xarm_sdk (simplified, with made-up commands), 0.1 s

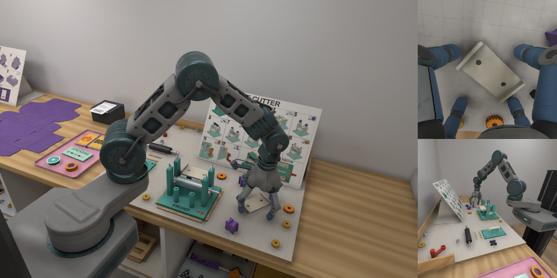R 456 -352 36, 3 5 -100, 82 -58 0, 108, tips 0 -63 158, 63 0 158, 0 64 158, -62 0 157. Base. Camera -269 -471 711, 78 33 -52, 42 -91 5
arm.set_servo_cartesian([455.7, -351.6, 36.5, -179.9, -3.4, 54.9])
arm.set_gripper_position(573)
arm.move_thumb(0.0, -63.3, 157.5)
arm.move_index(62.8, 0.0, 157.7)
arm.move_middle(0.0, 63.8, 157.6)
arm.move_ring(-62.4, 0.0, 157.2)
base.move(0.0, 0.0, 0.0)

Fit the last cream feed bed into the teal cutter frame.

arm.set_servo_cartesian([456.0, -350.8, 34.2, -179.9, -3.5, 55.0])
arm.set_gripper_position(575)
arm.move_thumb(0.0, -63.5, 157.5)
arm.move_index(63.2, 0.0, 157.7)
arm.move_middle(0.0, 64.1, 157.6)
arm.move_ring(-63.3, 0.0, 157.4)
